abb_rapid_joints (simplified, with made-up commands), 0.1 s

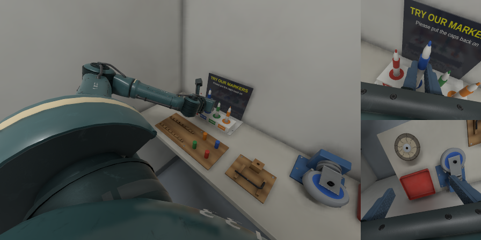R joints 115 37 -100 83 -71 98 -135, 508 -204 265, 0 0 -100, 0 100 0, 110. L joints 77 78 -100 117 1 -57 -81, 537 415 116, 88 31 -37, 33 -94 0, 15. Torso joints 348. Base. Head 51 41. Camera 82 65 478, 47 59 -66, 78 -62 0
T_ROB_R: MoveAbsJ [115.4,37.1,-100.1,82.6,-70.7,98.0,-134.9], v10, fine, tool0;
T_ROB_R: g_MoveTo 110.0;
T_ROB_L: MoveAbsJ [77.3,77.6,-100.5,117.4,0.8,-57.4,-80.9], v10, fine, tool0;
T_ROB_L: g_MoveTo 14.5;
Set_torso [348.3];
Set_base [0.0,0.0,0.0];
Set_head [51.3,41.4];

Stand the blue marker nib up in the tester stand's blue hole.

T_ROB_L: MoveAbsJ [76.3,76.8,-100.5,116.4,-1.7,-57.8,-79.0], v50, fine, tool0;
T_ROB_L: g_MoveTo 0.0;
Set_base [-0.1,0.1,0.0];
